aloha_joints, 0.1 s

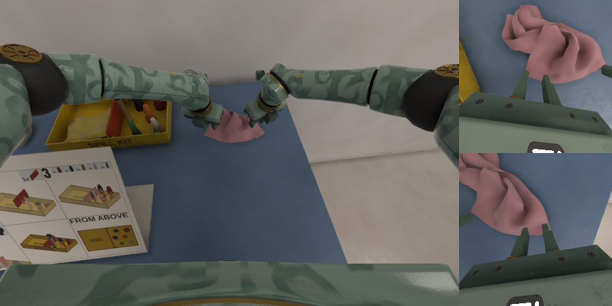R joints 82 18 -107 69 -119 60 13, 576 -91 63, 26 14 -96, 48 -88 0, 27. L joints 88 12 -119 70 94 -54 -117, 566 66 58, 28 -10 -95, -32 -95 1, 28. Torso joints 419. Base. Head 0 57. Camera 111 0 593, 54 0 -84, 0 -100 0
[1.528, 0.215, -2.081, 1.223, 1.644, -0.940, -2.043, 0.25, 1.429, 0.319, -1.872, 1.202, -2.070, 1.046, 0.223, 0.25, 0.419, 0.000, 0.000, 0.000, -0.001, 0.998]

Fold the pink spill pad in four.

[1.506, 0.213, -2.075, 1.204, 1.631, -0.921, -2.121, 0.25, 1.411, 0.308, -1.866, 1.174, -2.075, 1.036, 0.251, 0.25, 0.419, 0.000, 0.000, 0.000, -0.001, 0.998]
